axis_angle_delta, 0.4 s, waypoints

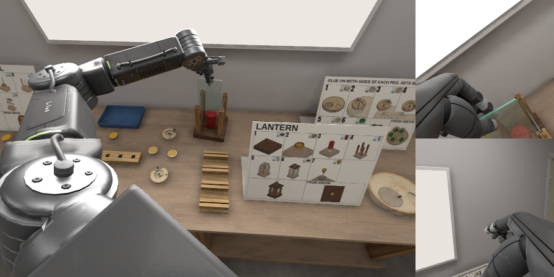R 509 -215 745, 37 69 -62, 92 -19 33, 81, tips 13 -10 103, 18 89 104, 3 89 105, -11 90 102, -24 88 86. L 574 410 306, 15 -10 -98, -84 -54 -7, 0, tips 13 -32 104, 21 -42 106, 5 -44 105, -9 -35 48, -18 -35 44. Base. Head 39 51. Camera 114 48 706, 49 39 -78, 62 -78 0

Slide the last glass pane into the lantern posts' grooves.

right position: 0.0 0.0 0.0; rotation: -0.89 -0.45 -0.04 0.1
left position: -0.1 0.1 -8.2; rotation: 1.00 0.09 0.00 0.7; thumb: 0.1 -0.9 -0.3; index: -0.2 0.5 -0.2; middle: 0.1 0.4 -0.2; ring: 0.0 0.0 0.0; little: 0.1 0.1 0.1
base: 0.0 0.0 0.0
head: 0.1 0.0
